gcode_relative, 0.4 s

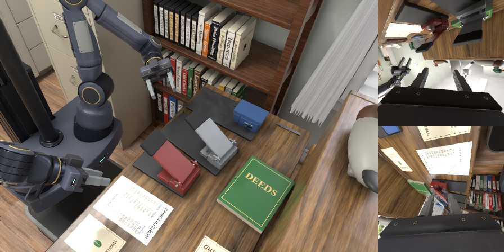R 390 -92 182, 41 58 -70, -91 20 -36, 35. L 334 263 201, 76 -65 -8, 64 72 28, 63. Camera 790 -311 907, -33 55 -77, 83 56 4

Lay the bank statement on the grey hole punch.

T1 G91 G1 X11.5 Y9.3 Z-30.1 A-16.4 B-5.4 C19.9 S33.3
T2 G91 G1 X-7.4 Y-88.8 Z4.5 A6.2 B-19.8 C-11.9 S30.1
